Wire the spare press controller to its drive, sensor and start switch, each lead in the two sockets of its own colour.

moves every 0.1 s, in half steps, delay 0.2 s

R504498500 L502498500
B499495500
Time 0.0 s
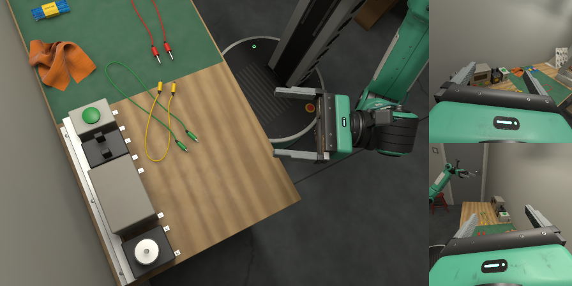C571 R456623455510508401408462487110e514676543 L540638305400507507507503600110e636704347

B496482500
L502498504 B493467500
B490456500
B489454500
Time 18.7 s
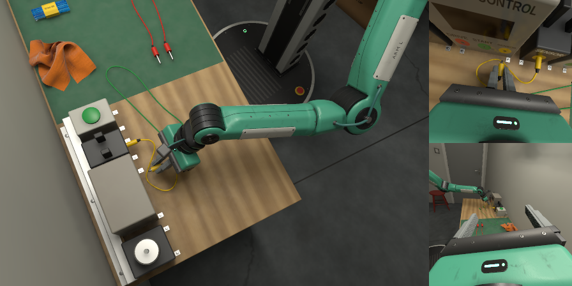C571 R445623477510508401408462487110e503676566 L483714299447580472453500588011e604679332

L488496497502500500500
L475494493
L475494491
L483496490
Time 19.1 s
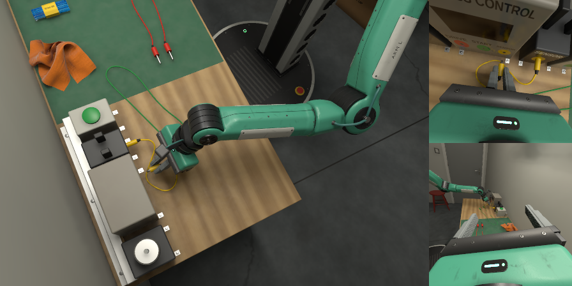C571 R445623477510508401408462487110e503676566 L482714299447581473453499588011e603679332

L485498492
L485498492
L483496490
L479498488
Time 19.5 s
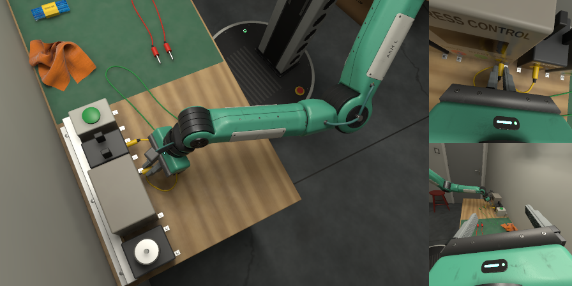C571 R445623477510508401408462487110e503676566 L477713297448581473453500588011e596677332

L481498488
hold
hold
hold
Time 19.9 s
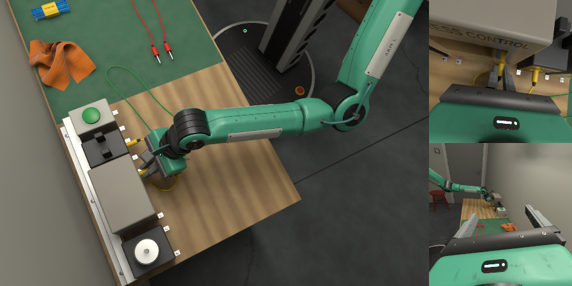C571 R445623477510508401408462487110e503676566 L476713296449582474453499589011e594676332

L498498496
L504498502498502502500
L504498502
L504498504
L504498502500500502500
hold
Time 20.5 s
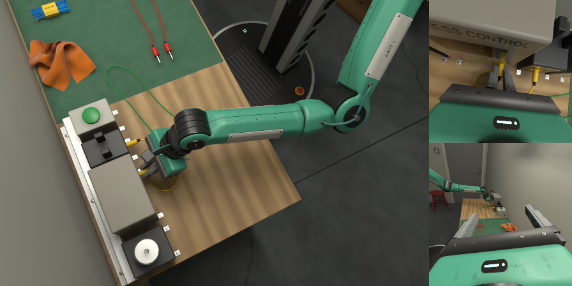C571 R444623477510509401408462487110e503676566 L476714296448581473454500589011e595677332

L504498502500500500516
hold
hold
hold
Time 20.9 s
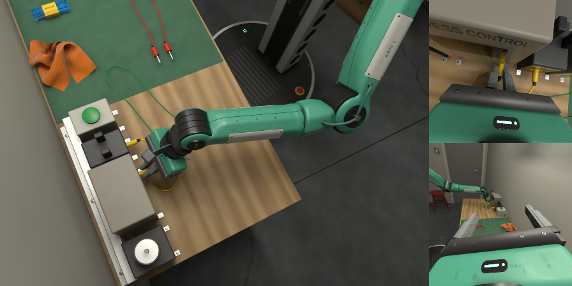C571 R445623477510508401408462487110e503676566 L476714296448581473454500589017e596677332

L502498500
hold
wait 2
L521480510500496500500
L539462522500486500506
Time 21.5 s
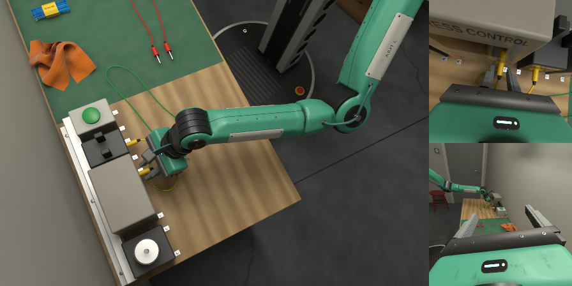C571 R445623477510508401408462487110e503676566 L476713297448581473454500589027e596677332

L545462529500468502500
L542474534500452502511e509516513
L536488532500444500500e494498501
L527496529498442500514e480476482
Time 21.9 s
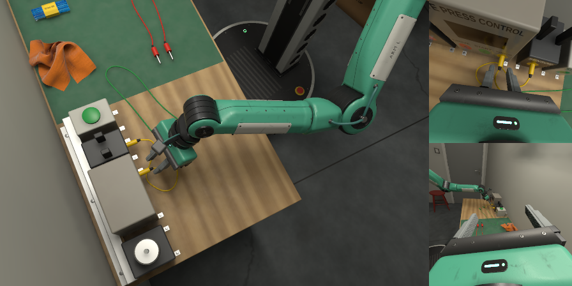C571 R445623477510508401408462487110e503676566 L482708300451581467444499583027e601679332

L523500528498440500500e471458469
L525504526498442500503e461454470
L525504526500442500500e454462481
L525504530500442500500e447474495
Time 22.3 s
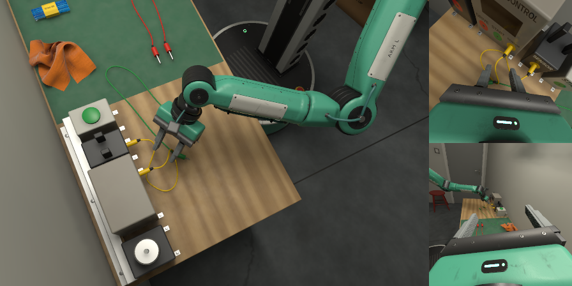C571 R445623477510508401408462487110e503676566 L488707307468580449415500552041e598675330

L525504532500440498500e444476502
L525506532500440498503e442472502
L523506530500442500500e444468502
L523506532498442500500e446466502
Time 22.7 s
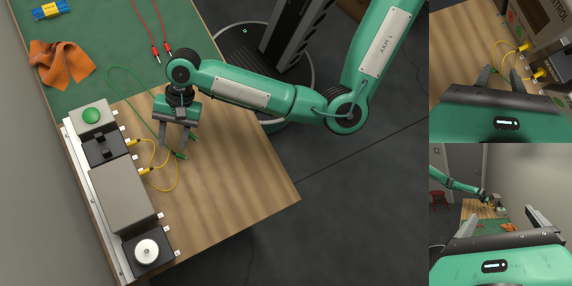C571 R445623477510508401408462487110e503676566 L494708314497580440400500506047e585667327

L525506532498442498500e446468506
L526508534500442498500e450472507
L524508534500442500500e455474509
L524506534500442500500e456466505
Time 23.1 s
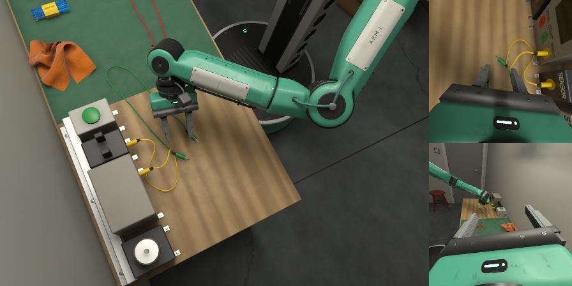C571 R445623477510508401408462487110e503676566 L499710321523579443407500463047e575660328

L519506532500452500500e460460500
L516504522500462500500e470466499
L509502513500478500500e482482502
hold
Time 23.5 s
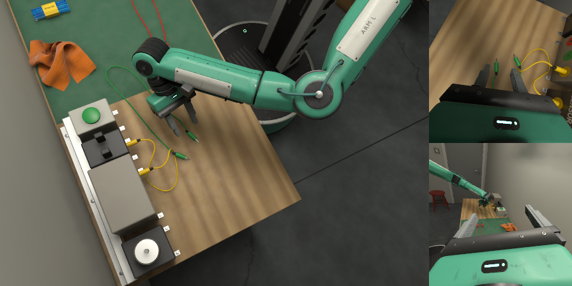C571 R445623477510508401408462487110e503676566 L502712327541579454425500434047e569654328

hold
L504498500
L504502498500500500474
L509520491e498496498
L514536484500498500500e498494496
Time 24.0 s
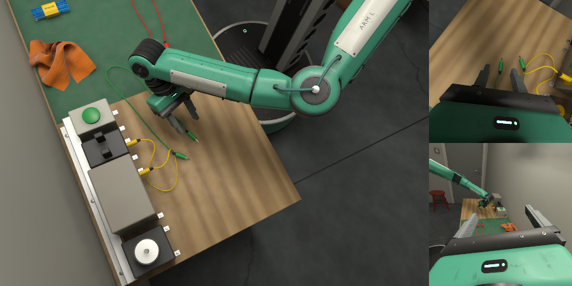C571 R445623477510508401408462487110e503676566 L503712329545579458432500427047e567652328

L514540482
L511534489
L509528493
L508522495
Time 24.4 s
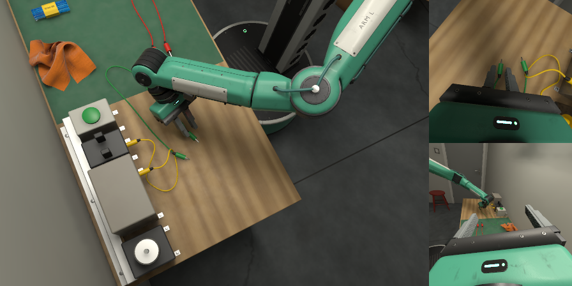C571 R445623477510508401408462487110e503676566 L505719326546578459433500426021e567652327

L506514497
hold
hold
L502502500500500500478
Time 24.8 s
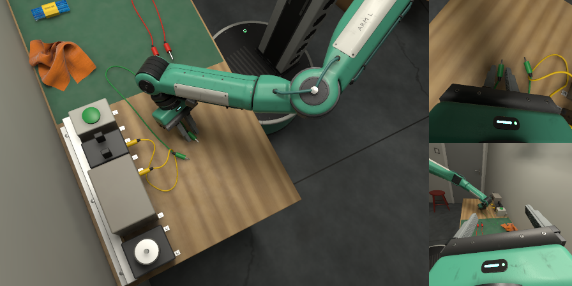C571 R445623477510508401408462487110e503676566 L506723325546578459433500426021e568654328

hold
hold
hold
hold
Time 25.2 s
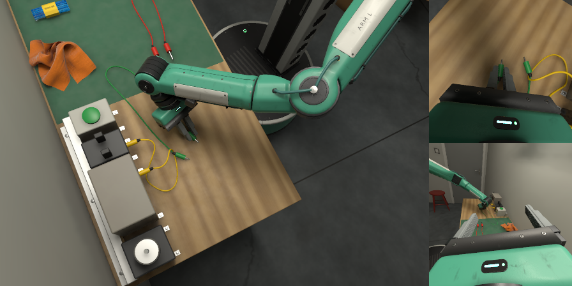C571 R445623477510508401408462487110e503676566 L506723325546578458433500426011e568653328

hold
L498478504502514500500
L490456505502530500500
L477448506500542500500
L467456511500550500500
L461466514500556500500
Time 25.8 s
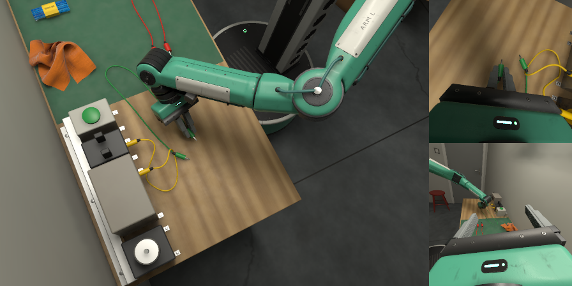C571 R445623477510508401408462487110e503676566 L504718326540578452423500436011e568651326

L459476512500556500500
L457482513500556502500
L455486517502556502500
L456488519502556500500
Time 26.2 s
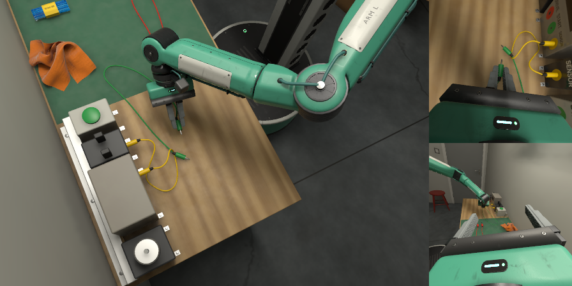C571 R445623477510508401408462487110e503676566 L494711329514578439403500477011e567643324

L456492519500556500500e497472492
L456494519500556502500
L456496521502556502500
L456498523502556502500
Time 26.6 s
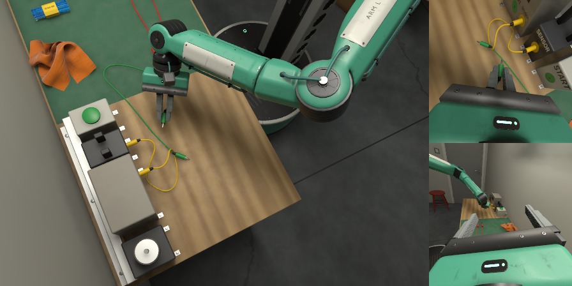C571 R445623477510508401408462487110e503676566 L485709333491578438401501514011e566639322

L456500523500556502500
L456502519500556502500
L457506516500556500500
L459508512500558500500e507484491
